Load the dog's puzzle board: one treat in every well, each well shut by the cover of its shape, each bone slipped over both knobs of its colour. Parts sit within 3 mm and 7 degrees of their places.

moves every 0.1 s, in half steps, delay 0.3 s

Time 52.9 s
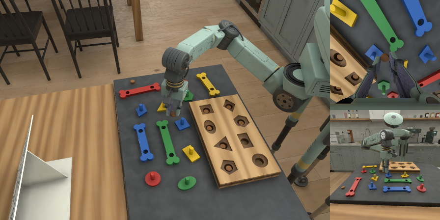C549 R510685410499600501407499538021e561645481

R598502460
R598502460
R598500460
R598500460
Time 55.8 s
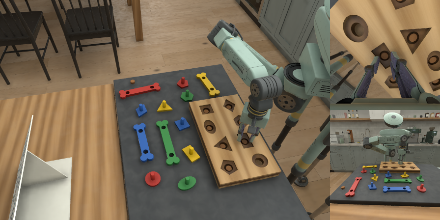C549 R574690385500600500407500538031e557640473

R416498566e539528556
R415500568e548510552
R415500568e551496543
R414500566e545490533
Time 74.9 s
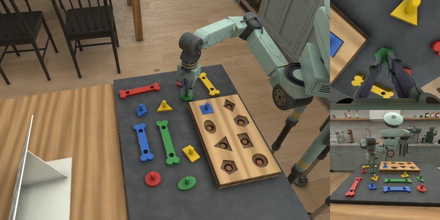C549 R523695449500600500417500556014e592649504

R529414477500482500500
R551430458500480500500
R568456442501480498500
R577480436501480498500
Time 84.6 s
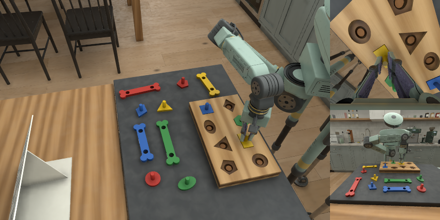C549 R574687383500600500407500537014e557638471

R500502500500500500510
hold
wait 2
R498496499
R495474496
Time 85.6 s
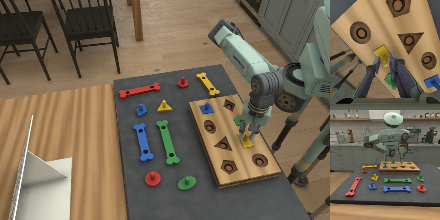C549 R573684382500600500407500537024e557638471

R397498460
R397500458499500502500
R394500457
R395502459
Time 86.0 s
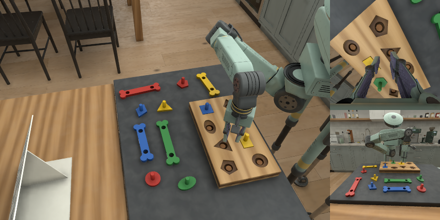C549 R555678375501600500407501537027e554636464

R393502459
R396502457
R396502457
R396502457
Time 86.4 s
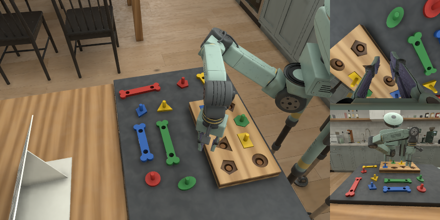C549 R532678366501600500407501537027e548638454

R395502459
R395508459
R399516460
R418532467
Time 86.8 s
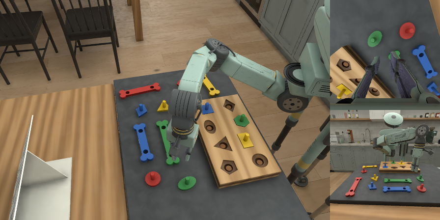C549 R509678357501600500407501537027e543640440

R444544477
R470536488
R489520495
hold
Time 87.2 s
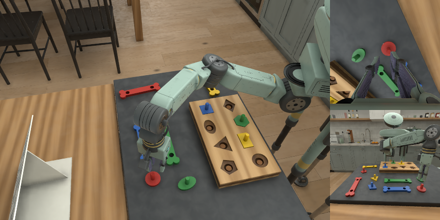C549 R490683349501600500407501537027e540644422

hold
hold
R500514500
R500526500
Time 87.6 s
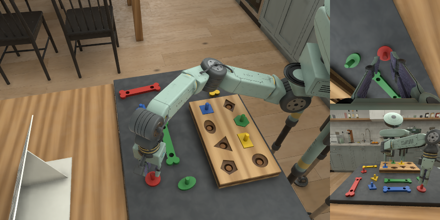C549 R488687348500600500407500537027e539647420

R498534499
R500532500
R500524500
R500512500
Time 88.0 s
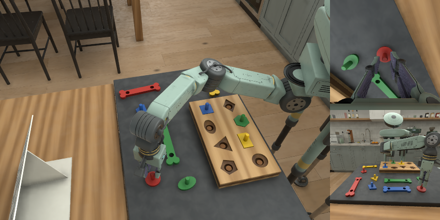C549 R488691348500600500407500537027e538648421

hold
hold
R500500500500500500481
hold
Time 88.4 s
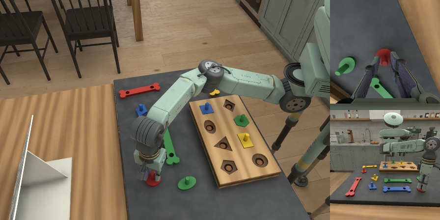C549 R488695348500600500407500537027e537650422

hold
hold
hold
hold
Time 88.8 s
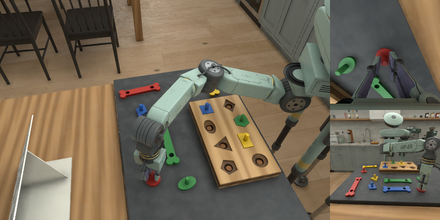C549 R488695348500600500407500537017e537650422

R500496500
R504474501
R512452501
R538440504
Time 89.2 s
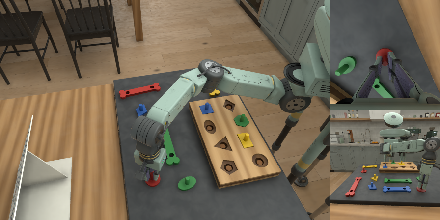C549 R488695348500600500407500537014e537650422

R564444509
R584460512
R596482514e509488552
R602496515
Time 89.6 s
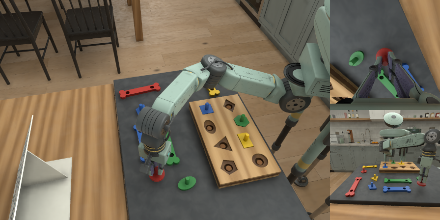C549 R494684349499600500407499537014e539646423

R602500515
R602500515
R604500514
R604500514
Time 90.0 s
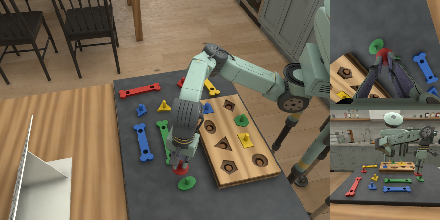C549 R514681352499600500407499537014e541641434

R604502516
R602502515
R604500514e507492514
R606500514e493514502
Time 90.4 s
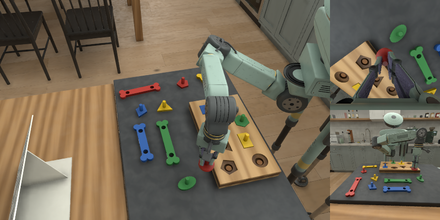C549 R536681355499600500407499537014e544638443

R604500514e492514498
R602502515e502496494
R602502513e503488488
R590506512e491508479
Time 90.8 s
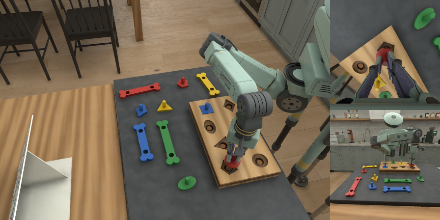C549 R559681358499600500407499537014e545637446

R570508509e485516477
R542512505e490512485
R514514502
R502512501
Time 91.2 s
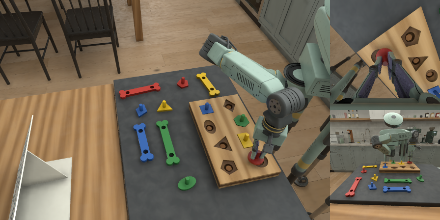C549 R579681361499600500407499537014e545637444

R500506500
R500502500
hold
hold
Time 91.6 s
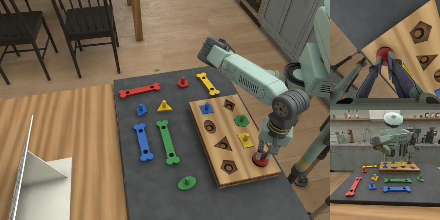C549 R582684362500600500407500537014e544639442

R498506499
R498510499
R500512500
R500512500
R501510498
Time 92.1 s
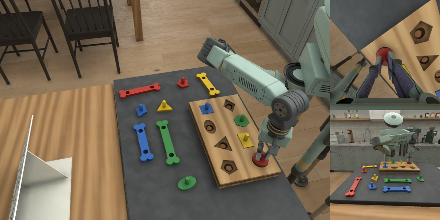C549 R582685362500600500407500537014e544639442

R501510498
hold
hold
R500504500500500500510
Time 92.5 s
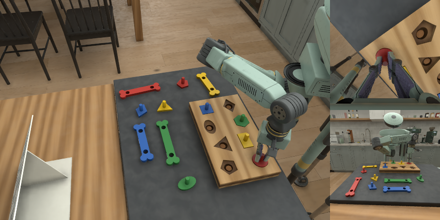C549 R582687362500600500407500537014e543640442

hold
hold
hold
R499496502
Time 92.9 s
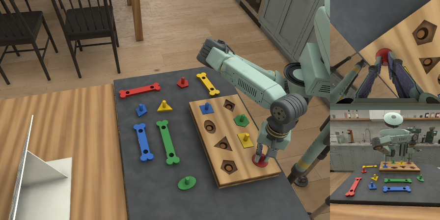C549 R582688362500600500407500537018e543640442

R497474503
R490452508
R463456529
R435472555500500500503
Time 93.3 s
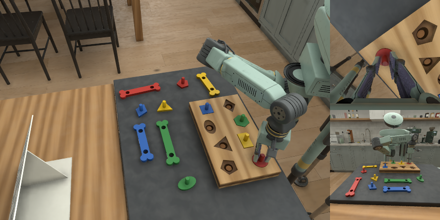C549 R582687362500600500407500537024e543640442

R420486567500500500503
R417496569e526524588
R417500569e537512587
R417500571e546500583
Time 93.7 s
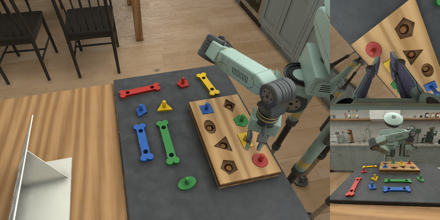C549 R572679370500600499407500537027e545641450

R418500567e543500570
R417500569e549492563
R419502569e544496551
R417500569e544490545
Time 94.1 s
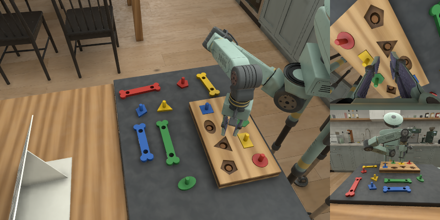C549 R554679385500600500407500537027e552645469

R417500569e534494534
R417500569
R418500567e519500520
R418500567e523486515
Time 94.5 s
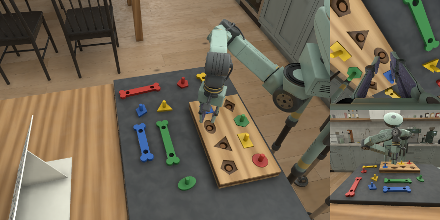C549 R536679400500600500407500537027e562644481

R417500569e512494508
R418502567
R418508567
R421516563
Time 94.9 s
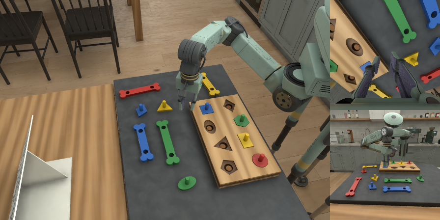C549 R518678415501600500407501537027e567644486

R439532548
R458544532
R479534515e496508501
R493514502e504492501
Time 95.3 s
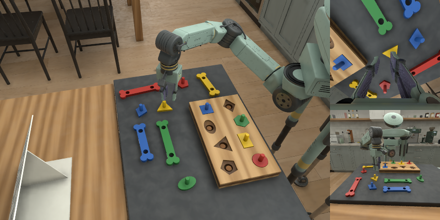C549 R501681429501600500407501537027e566647486

R501504498
hold
hold
hold
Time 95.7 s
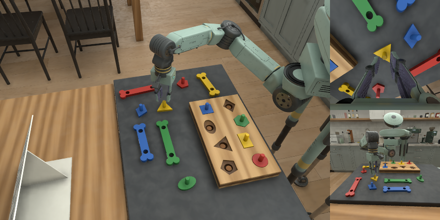C549 R497687433500600500407500537027e565649487

R500512500
R500526500
R500532500
R500532500
R500522500
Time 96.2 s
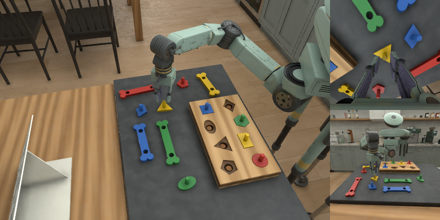C549 R497688432500600500407500537027e565649487

R500512500
hold
hold
R500500500500500500481
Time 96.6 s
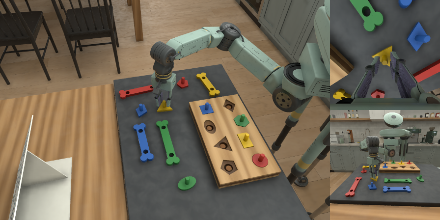C549 R497694432500600500407500537027e565652489

hold
hold
hold
hold
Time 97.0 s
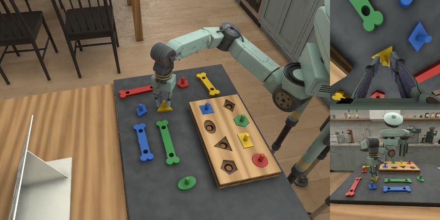C549 R497695432500600500407500537026e565652489

hold
R500496500
R503474497500504500500
R511450489500508500500
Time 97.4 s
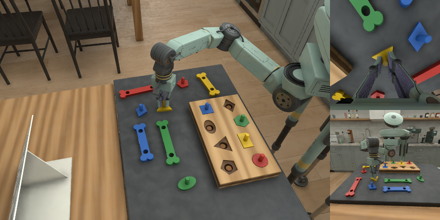C549 R497695432500600500407500537014e565653489

R534442468500510500500
R553450448500514500500
R567470435501516498500
R573488429501516498500
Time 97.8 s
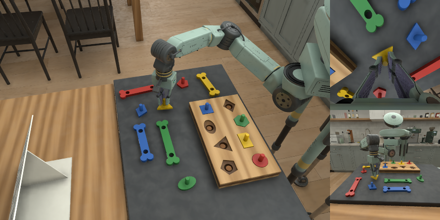C549 R498689431500600500408500540014e566650488

R576496425501516498500
R576500425498516499500
R576500427498516499500
R576500425499516498500
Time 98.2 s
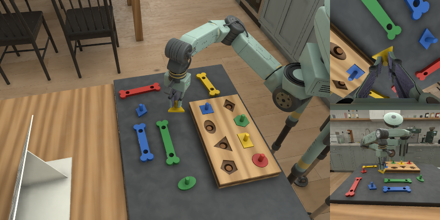C549 R512682418499600501413499550014e567642486

R579500422499516498500e474498472
R576500425498516499500e465508468
R574502427498516499500e459510460
R574500427499516498500e461502454
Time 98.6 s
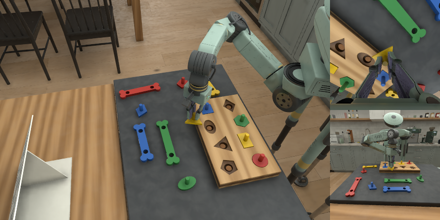C549 R529682402500600501420499560014e567636482

R565500435499514498500e459506452
R554502446500510500500e465506455
R531508469498506499500
R508512492
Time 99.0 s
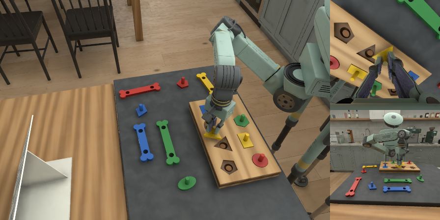C549 R546682386500600500428500569014e559637473

R500510500
R498506501
R500502500
hold
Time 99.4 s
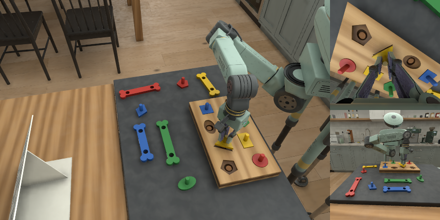C549 R553683378500600500432500573014e554638467

R500500500
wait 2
R500506500
R498512499500498500500
R498516499
R500516500500498500500
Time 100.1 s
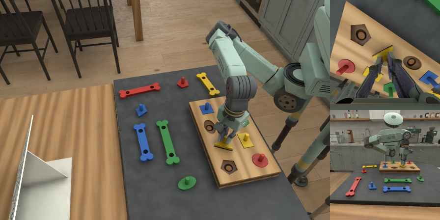C549 R553684378500600500432500573014e554639468

hold
R500502500
hold
hold
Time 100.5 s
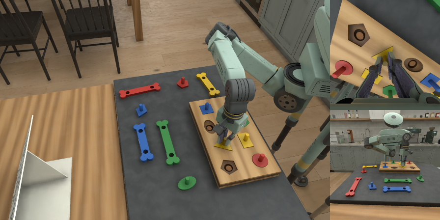C549 R553687378500600500431500572014e554640468

R500502500500500500510
hold
hold
hold
R498486501
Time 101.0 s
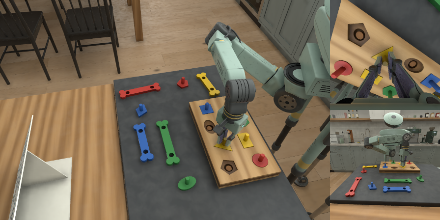C549 R553688378500600500430500572017e554640468

R495464503
R477456515
R445464533
R421480547500500500503
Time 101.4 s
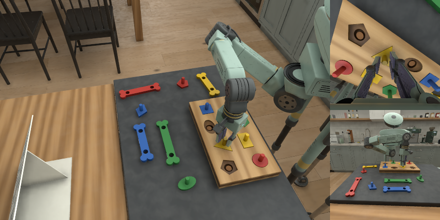C549 R552685379500600500430500572024e554640468

R415492554500500500503
R413498555
R413500553502500501500
R411500555e499522512
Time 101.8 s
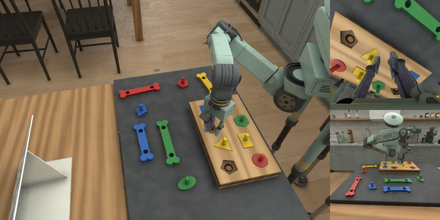C549 R540679386500600499430501572027e556640471

R411500555e500514508
R413502553e511488507
R415502554e510484503
R413500553
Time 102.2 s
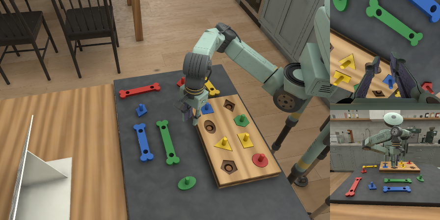C549 R520678398501600500430501572027e557645476

R411500553
R411500553
R413500553
R414506551
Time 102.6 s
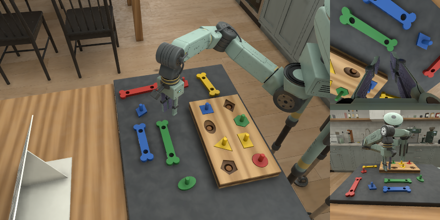C549 R501679410501600500431501572027e557644476

R414512551
R424526544
R448538530
R469538516
